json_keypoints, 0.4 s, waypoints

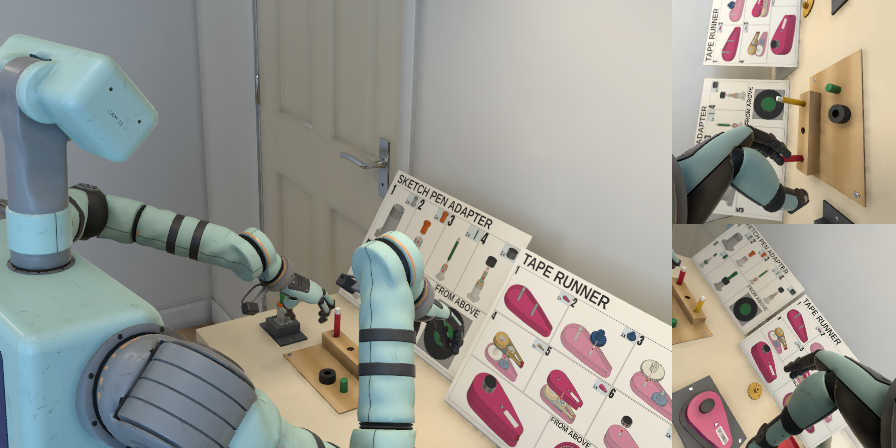R 499 -133 225, 0 0 -100, 100 0 0, 81, tips 13 -10 103, 18 89 104, 3 90 105. L 593 249 100, 31 39 -87, -77 64 1, 41, tips 13 -13 105, 20 -67 106, 5 -67 105. Camera -273 -811 851, 61 69 -38, 75 -66 0
{"right": {"points": [499.2, -132.4, 344.9, 448.6, -132.6, 225.0, 549.2, -132.6, 224.8], "thumb": [12.6, -10.3, 103.3], "index": [17.8, 89.0, 104.3], "middle": [3.4, 89.6, 105.3]}, "left": {"points": [555.9, 202.4, 204.0, 569.1, 268.6, 100.1, 616.4, 229.4, 99.3], "thumb": [12.5, -12.7, 104.6], "index": [19.8, -66.7, 105.7], "middle": [5.0, -66.9, 105.4]}}

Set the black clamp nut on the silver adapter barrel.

{"right": {"points": [499.1, -132.1, 345.0, 448.4, -132.3, 225.2, 549.0, -132.3, 224.9]}, "left": {"points": [567.1, 187.0, 199.7, 563.4, 224.8, 82.7, 604.2, 189.1, 82.4], "thumb": [12.6, -15.7, 104.1], "index": [19.8, -63.8, 105.6], "middle": [5.0, -64.6, 104.9]}}
